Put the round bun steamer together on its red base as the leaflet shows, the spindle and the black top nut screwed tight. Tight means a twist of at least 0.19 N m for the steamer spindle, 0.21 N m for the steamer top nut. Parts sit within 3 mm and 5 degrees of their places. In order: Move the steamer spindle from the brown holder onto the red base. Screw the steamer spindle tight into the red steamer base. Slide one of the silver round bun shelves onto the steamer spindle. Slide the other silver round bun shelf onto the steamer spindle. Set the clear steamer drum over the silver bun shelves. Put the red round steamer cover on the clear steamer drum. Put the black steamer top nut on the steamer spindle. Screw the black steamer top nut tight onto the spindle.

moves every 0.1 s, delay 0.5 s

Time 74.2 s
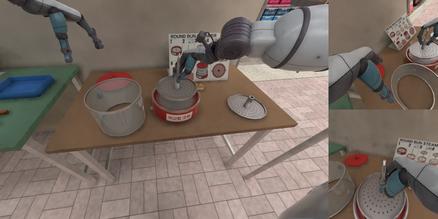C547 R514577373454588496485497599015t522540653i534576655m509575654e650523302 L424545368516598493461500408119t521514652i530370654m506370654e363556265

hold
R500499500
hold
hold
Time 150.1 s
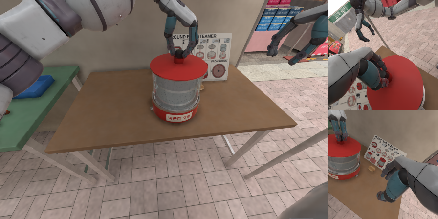C547 R604545358483598495471500596055t521521653i534595655m509596654e670558257 L513547372501600501402501520026t521467653i533420654m509420654e416527304

L500499500501457499500
L500499500501458500500e496458485
L500500500501458500500t499500500i500499500m500499500
L500500500501458500500t499501500e512473497
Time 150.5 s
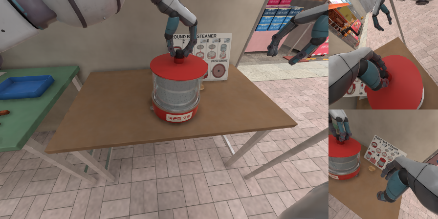C547 R604545358483598495471500596055t521521653i534595655m509596654e670558257 L514547372499600499405499469030t522468653i533417654m509418654e405519299

L500501500501455501500e517500509
L500501501501450501500e528502515
L501501501501446501500
L502498501501443502500
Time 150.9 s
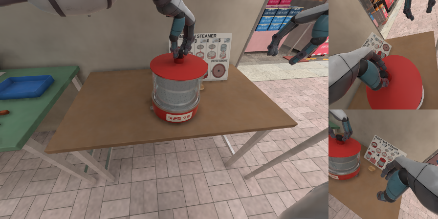C547 R604545358483598495471500596055t521521653i534595655m509596654e670559257 L514547371500600499438499421030t522467653i533417654m509417654e399504292

L502498500501442503500e560477513
L501499500501442503500m500499500e563479511
L500500501501442503500e565483509
L500500501500441502500e564494510
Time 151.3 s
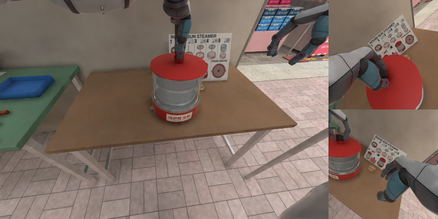C547 R604545358484598495471500596055t521521653i534595655m509596654e670558257 L514548371501600499498499400032t522468653i533416654m509416654e406500294

L501499501500447502500e557499508
L500499501500458502500e547491501
L500499500500473502500e534487497
L499497500500487502500
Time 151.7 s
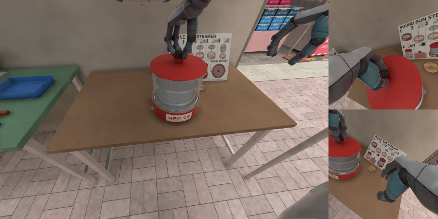C547 R604545358483598495471500596055t521521653i534595655m509596654e669558257 L514548372502600500570499429032t522468653i533416654m509415654e427492299

hold
Li500500501m500500501
hold
hold
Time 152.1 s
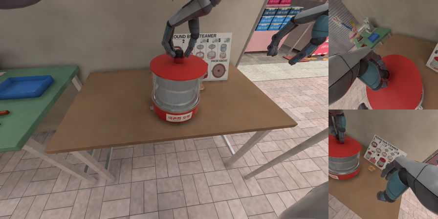C547 R604545358483598495471500596055t521521653i534595655m509596654e669558257 L514548372502600500599498483032t522468653i533416654m509415654e448490301

Li500502500m500501500
Lt500497501i500505500m500504500
L500501500500501500500t500496501i500507500m500506500
Lt500496500i500504499
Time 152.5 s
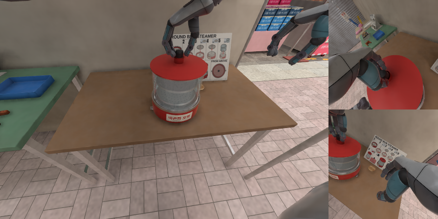C547 R604545358483598495471500596055t521521653i534595655m509596654e670558257 L514548372500600500600500494033t522468653i533415655m509415654e453488301

L500500500500502500500t500494499i500501499m500506499
L501500499500503500500t500495499i500504499m500502499
L501500499500505500500t500489497i499508498m500504498
L500500500500513500500t501488497i499510498m500505498
L500500500500524500500t501487496m500507497e476500498
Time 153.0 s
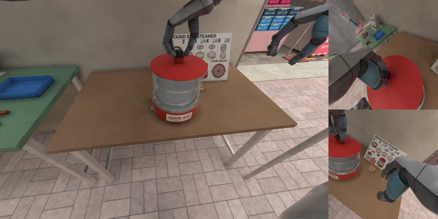C547 R604545358483598495471500596055t521521653i534595655m509596654e670558257 L514548372500600500600500494027t522466654i534419655m509418655e452488301

L500500499500539500500t500489497m500506498e460504498
L499500499500549499500
L499500500500555499500t500487497i498509498m499507498e443501490
L499500500500556499500t501485496i498510497m499508497
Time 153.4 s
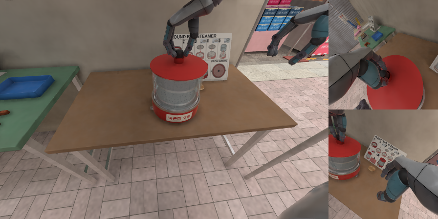C547 R604545358483598495471500596055t521521653i534595655m509596654e670558257 L514548372500600500599500490024t522464653i534419655m509420655e451487300

L500500499500556499500e439512487
L499500499499555498500t501484496
L499500500499553498500e447527490
L499500500499551498500
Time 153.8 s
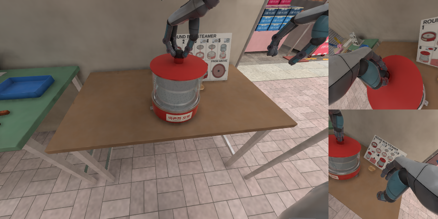C547 R604545358483598495471500596055t521521653i534595655m509596654e670559257 L514548372499600500583501444023t522463653i534421655m509420654e438488299

L500500500500548498500e464534495
L500500500499545498500
L500500500499543498500e483529500
L500500500499542498500
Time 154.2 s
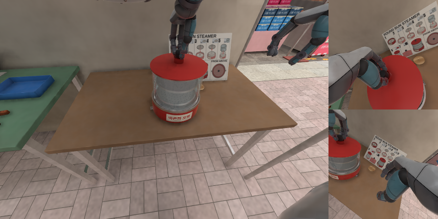C547 R604545358483598495471500596055t521521653i534595655m509596654e670559257 L514548371498600500519500402022t522463653i534421655m508421654e415492295

L500500500499542499500e501532509
L500500501499542499500
L501500501499543500500
L501500500499544500500e528527518
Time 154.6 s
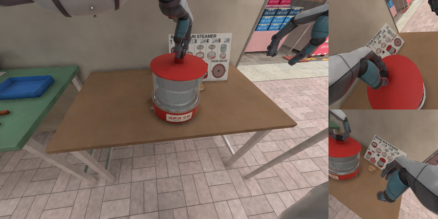C547 R604545358483598495471500596055t521521653i534595655m509596654e670559257 L513548372498600501453500412022t522463653i534421655m508421654e401505293

L501500500499540500500
L501500500499534500500
L501500500499521501500
L501500500499509501500
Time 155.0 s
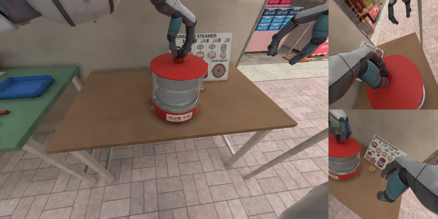C547 R604545358483598495471500596055t521521653i534595655m509596654e670558257 L513547372500600501412500453022t522464653i534421655m508421654e400517296

hold
hold
hold
L501500499500499501500t500491498i499505499m500503499
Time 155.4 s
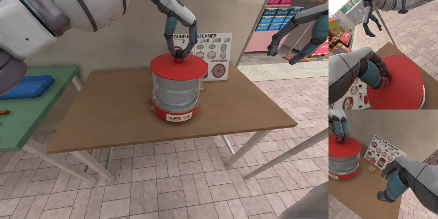C547 R604545358483598495471500596055t521521653i534595655m509596654e670558257 L513547372501600501400501507022t522464653i534421655m508421654e411526302

L500500499500498501500t500499500i500501500m500501500
L500500499500497501500t500501500i500499500m500499500
L500500500500495501500e495495497
L500500500500486500500i500499500m500499500
L500500499500476500500t501500500i500498500m500499500e477486489
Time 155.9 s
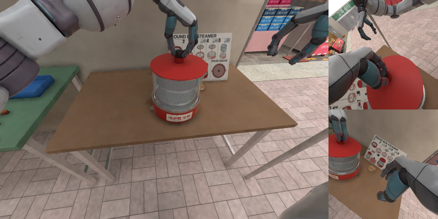C547 R604545358483598495471500596055t521521653i534595655m509596654e670558257 L513547372501600500401501515022t522464653i534421655m508421654e414527304

L499501499500466500500t501503500i500495500m500495500e469476483
L500499499501459500500t501504500
L500499499501456500500m500497500
L500499499501456499500t500500499e483459481
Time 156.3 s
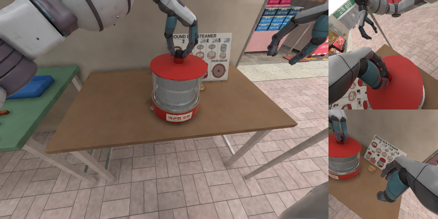C547 R604545358483598495471500596055t521521653i534595655m509596654e670558257 L513548372500600500401500511026t522467654i534420655m508420654e413526303

L500500500501457499500t499499500
L500500499502458500500m501500500
L500500499501458500500t499499500e509469494
L500500500501457500500e515494506
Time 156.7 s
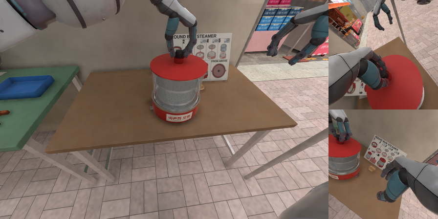C547 R604545358483598495471500596055t521521653i534595655m509596654e670558257 L513548372499600500405499468032t522469654i534416655m508416654e403518297

L501500501501453501500e523505514
L501501501501448501500
L502499501501445502500
L502499500501444502500e556475512
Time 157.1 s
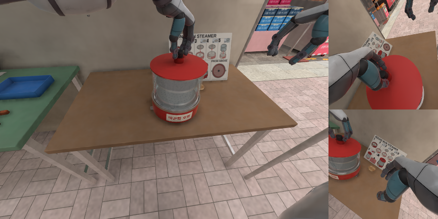C547 R604545358483598495471500596055t521521653i534595655m509596654e670558257 L513548372500600499440499420034t522470654i534415655m509416654e400501291

L502499499501443502500
L501500500500443502500e565482511
L501500501500443503500e565487509
L500499502500445503500
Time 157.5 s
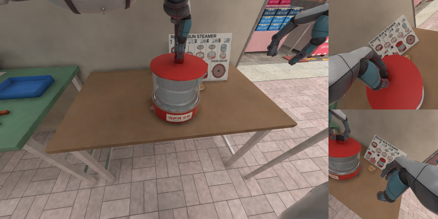C547 R604545358484599495471500596055t521521653i534595655m509596654e670558257 L514548371501600499500499400033t521469653i534415655m509416654e408499295

L501499500500453502500e551498506
L500500501500464502500e542488498
L500498500500479502500
Le514493498
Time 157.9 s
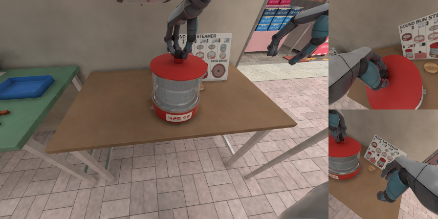C547 R604545358483598495471500596055t521521653i534595655m509596654e670558258 L514548371502600499571498429033t521469653i534415655m509416654e430492300

hold
hold
hold
hold
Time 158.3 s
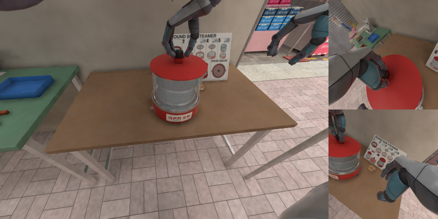C547 R604545358483598495471500596055t521521653i534595655m509596654e670558257 L514548372501600500599499487033t521469653i534415655m509416654e449489301

L500500500t500498500i500503500m500502500
L500500500500501500500t500495500i500506500m500505500
Lt500495500i500506500
L500500500500502500500t500495500i500501500m500505500
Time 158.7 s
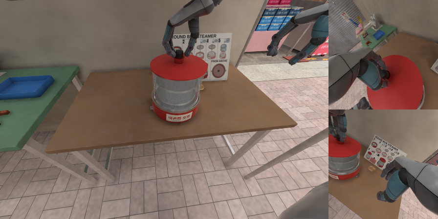C547 R604545358483598495471500596055t521521653i534595655m509596654e670558257 L514548372500600500600500494033t521469653i534415655m509416654e453487301

L500500500500503500500t500499500i499503500m500501500
L500500500500505500500t500494498i499505498m499503498
L500501500500513500500t501489497i499508498m499505498
L500501500500524500500e475502499
L500500499500539500500t500489497i499508498m500505498e460504498
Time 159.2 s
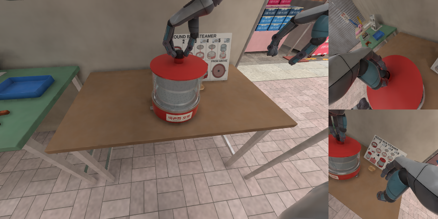C547 R604545358483598495471500596055t521521653i534595655m509596654e670558257 L514548372500600500600500494026t521465653i534419655m509419655e453487301

L499500499500549499500t500489497m500506498
L499500499500555499500t500487497i499509498
L499500500500556499500t501486496m500507497e441505488
L499500500500556499500t501485496
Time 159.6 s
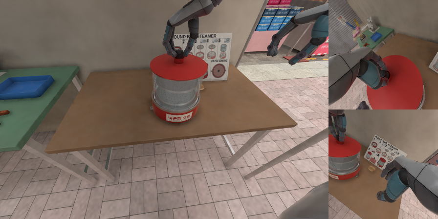C547 R604545358483598495471500596055t521521653i534595655m509596654e670558257 L514548372500600500599500484023t522464653i534420655m509420654e450487300

L499500500500556498500e441520488
L499500500499553498500i498509497m500507498
L499500500499551498500e457531493
L500500500499547498500
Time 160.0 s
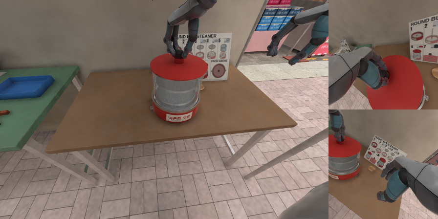C547 R604545358483598495471500596055t521521653i534595655m509596654e670558257 L514548372499600500570501429022t522463653i534420655m509420654e432488298

L500500500499545498500
L499500500499543498500e484529501
L500500501499543498500
L500500500499542499500e500532508
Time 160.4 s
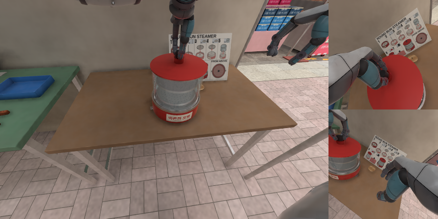C547 R604545358483598495471500596055t521521653i534595655m509596654e670559257 L514548371498600500500500400022t522463653i534421655m509420654e410495294

L500501501499542499500
L501500501499543499500
L501500500499544500500e528527518
L501500500499540500500
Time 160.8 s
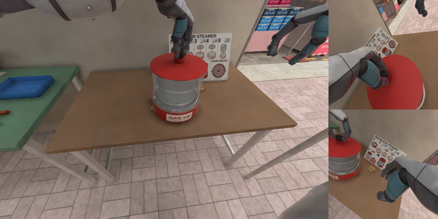C547 R604545358483598495471500596055t521521653i534595655m509596654e670558257 L513548371499600500440500420022t522463653i534421655m509421654e400508293

L501500500499534500500
L501500500499521501500
hold
Lt499485496
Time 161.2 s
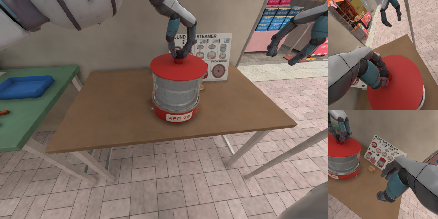C547 R604545358483598495471500596055t521521653i534595655m509596654e670558257 L513548372500600501406500467022t522463653i534421655m509421654e402521298

hold
hold
Lt500491498i499504499m500503499
Lt500499500i500501500m500501500
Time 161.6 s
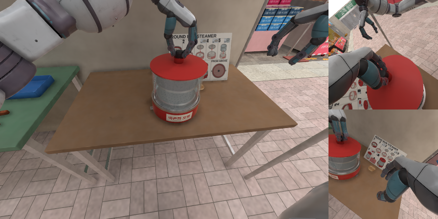C547 R604545358483598495471500596055t521521653i534595655m509596654e670558257 L513548372501600501401501513022t522463653i534421655m509421654e413527303

L500500500500497500500t501500500i500499500m500499500e496495498
L500500500500494500500t501500500i500499500
L500500500500485500500t500500499i500498500m500498500
L500500499500476500500t500501500e478490490
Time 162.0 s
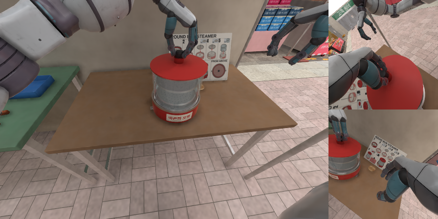C547 R604545358483598495471500596055t521521653i534595655m509596654e670558257 L513548372501600501401501514022t521464653i534421654m509421654e414527303

L499500499500466500500t501503500i500496500m500496500e469477483
L500499499500459500500m500497500
L500499499501456500500e476461480
L500499499501457499500m500499500
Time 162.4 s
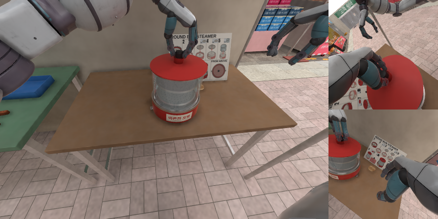C547 R604545358483598495471500596055t521521653i534595655m509596654e670558257 L513548372500600501400500509026t522466653i534420655m509420654e413526303

L500499499502458499500t499500500m500499500
L500501499501458500500e503456487
L500500500501458500500e511461492
L500500500501458500500e514485502
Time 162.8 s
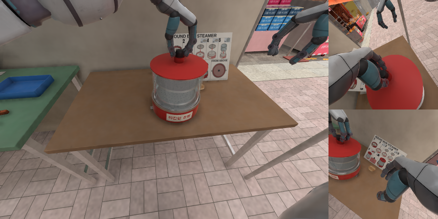C547 R604544358483598495471500596055t521521653i534595655m509596654e670558257 L513547372499600499408499461032t522469653i534416655m509417654e403517297

L501500499501454501500e521508514
L501500500501449501500
L502499501501445501500
L502499501501443502500e558475513
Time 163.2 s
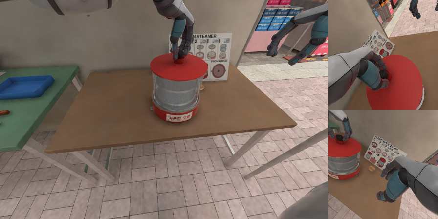C547 R604545358483598495471500596055t521521653i534595655m509596654e670558257 L513548372500600499446499416033t521469653i534416655m509416654e400502291

L502499500501441502500
L501499500500441503500e566482511
L501500501500442502500e566488510
L501499501500442503500e565495509
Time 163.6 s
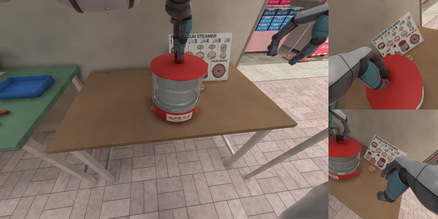C547 R604545358484599495471500596055t521521653i534595655m509596654e670558257 L514548371501600499499499400033t521469653i534416655m509416654e408499294

L501500500500449502500e556493504
L501499500500459502500e549484497
L500498501500474502500e534484494
L500498500
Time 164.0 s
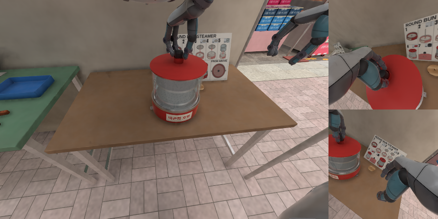C547 R604545358483598495471500596055t521521653i534595655m509596654e670558258 L514548371502600500571498430033t521469653i534416655m509415654e430492300

hold
L499500500500500500500
hold
hold
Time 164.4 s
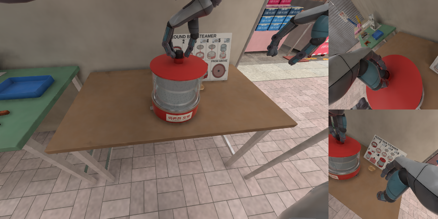C547 R604545358483598495471500596055t521521653i534595655m509596654e670558257 L514549372501600500600499498033t521469653i534416655m509415654e451488301

Lt500497500i500503500m500502500
L500500500500501500500t500494500i500506500m500505500
hold
L500500500500502500500t500495500i499501500m500505500
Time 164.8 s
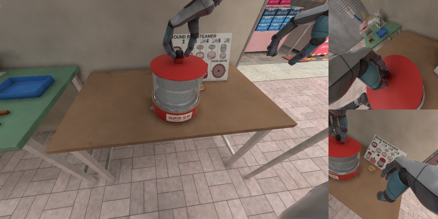C547 R604545358483598495471500596055t521521653i534595655m509596654e670558257 L514548372500600500600500503033t521469653i534415655m509415654e456486300

L501500500500503500500t500495499i499504499m500502499
L501500500500506500500t502482495i498510497m500507497e494504502
L500500500500514500500t502476492i498515496m500510495
L499501500500525500500m500511496
L499500499500540500500i498515496m500511496e459505499
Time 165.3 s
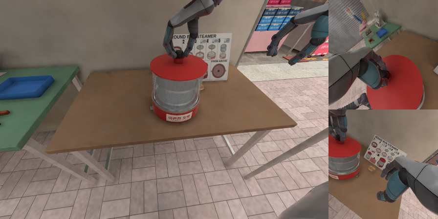C547 R604545358483598495471500596055t521521653i534595655m509596654e670558257 L514548372500600500600500502026t521465654i534419655m509419655e455486300

L499500499500552500500t503475491i498516495m499513495
L499500500499558499500t503472490i497518494m499514494
L499500500500559499500t503468488i497519494m499515494e437505488
L499500500500559499500
